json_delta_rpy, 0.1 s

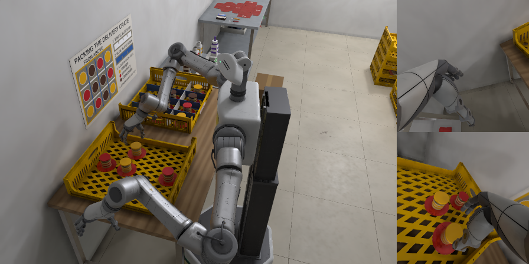R 572 -123 886, 0 0 -100, 84 54 0, 79, tips 11 3 134, 26 98 136, 7 99 136, -11 43 71. L 506 522 1030, 0 0 -100, -99 -17 0, 104, tips 9 10 133, 25 -112 135, 6 -113 135, -11 -113 131. Base. Camera 106 1168 2032, 7 -77 -63, -99 -11 2

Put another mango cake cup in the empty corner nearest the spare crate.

{"right": {"position": {"x": 3.2, "y": 23.6, "z": -2.5}, "rotation": {"roll": -0.1, "pitch": -0.1, "yaw": 0.3}}}
